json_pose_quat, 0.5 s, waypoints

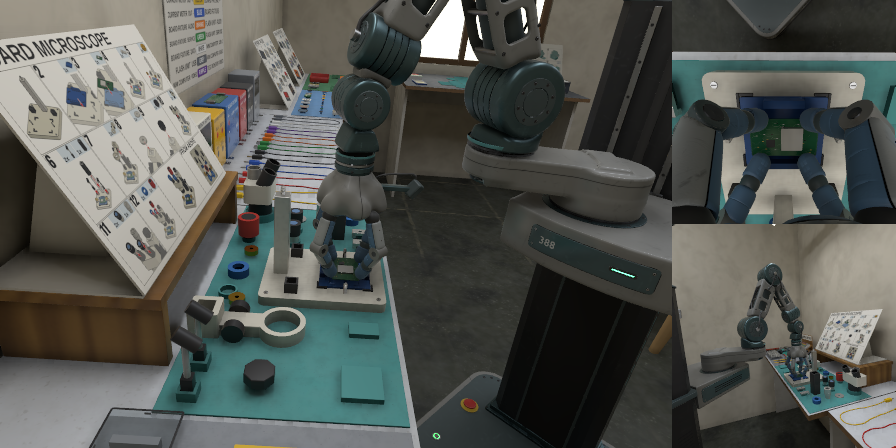R 377 -251 827, 0 0 -100, 100 2 0, 49, tips 0 -34 158, 34 0 158, 0 34 158, -34 0 158. Base. Camera 868 204 1215, -64 -63 -43, -72 69 7
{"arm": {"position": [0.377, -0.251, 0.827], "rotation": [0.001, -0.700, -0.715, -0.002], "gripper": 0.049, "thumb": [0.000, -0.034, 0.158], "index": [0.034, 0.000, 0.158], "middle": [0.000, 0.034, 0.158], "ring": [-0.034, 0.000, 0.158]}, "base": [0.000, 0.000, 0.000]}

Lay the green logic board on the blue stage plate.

{"arm": {"position": [0.377, -0.252, 0.820], "rotation": [0.001, -0.702, -0.712, -0.001], "gripper": 0.034, "thumb": [0.000, -0.027, 0.155], "index": [0.026, 0.000, 0.155], "middle": [0.000, 0.024, 0.154], "ring": [-0.024, 0.000, 0.155]}}
